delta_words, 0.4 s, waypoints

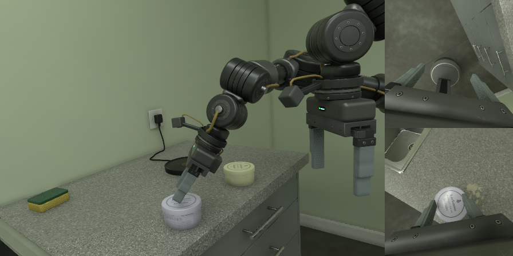R -52 263 631, -58 82 2, 4 0 100, 62. L 217 180 446, 0 100 0, -9 0 100, 110. Camera 343, -2 19 98, 100 9 0

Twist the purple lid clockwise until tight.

R down 2 ccw 29 L left 1 down 1 tipaway 0
